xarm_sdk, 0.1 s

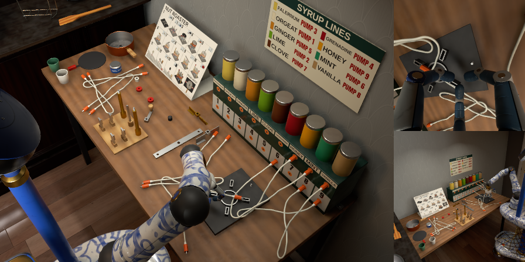R 454 67 77, 17 -22 -96, -58 77 -28, 21, tips 0 -18 132, 16 9 132, -16 10 132. Base. Camera -20 -502 1324, 38 53 -76, 81 -59 0
arm.set_servo_cartesian([454.3, 67.4, 77.0, -164.0, 0.1, -143.0])
arm.set_gripper_position(123)
arm.move_thumb(0.0, -18.4, 132.4)
arm.move_index(16.0, 8.7, 132.4)
arm.move_middle(-15.6, 9.5, 132.4)
base.move(0.0, 0.0, 0.0)

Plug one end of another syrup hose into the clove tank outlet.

arm.set_servo_cartesian([500.5, 60.1, 77.2, -154.6, 0.2, -141.7])
arm.set_gripper_position(121)
arm.move_thumb(0.0, -18.6, 132.3)
arm.move_index(15.6, 9.4, 132.7)
arm.move_middle(-15.9, 9.2, 132.2)
